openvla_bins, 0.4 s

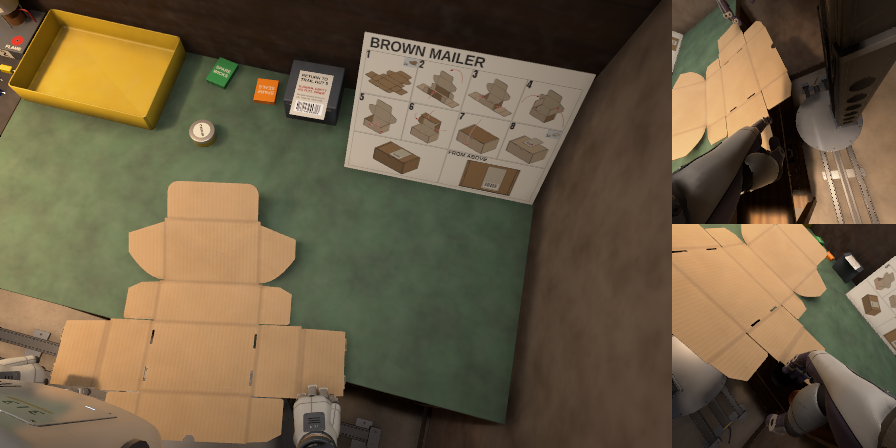R -48 369 871, 1 56 83, -8 -82 56, 65, tips 15 15 126, 21 96 125, 4 96 125, -13 97 122, -28 97 106. L -564 311 890, -38 36 86, -92 0 -40, 0, tips 27 -84 88, 27 -144 97, 5 -40 64, -10 -38 59, -21 -38 54. Base. Camera 1871, 1 -33 -94

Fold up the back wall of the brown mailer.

126 137 145 128 130 136 174 128 128 128 128 128 128 128 128 128 128 128 128 128 128 128 127 141 150 128 128 128 0 128 128 128 128 128 128 128 128 128 128 128 128 128 128 128 128 128 128
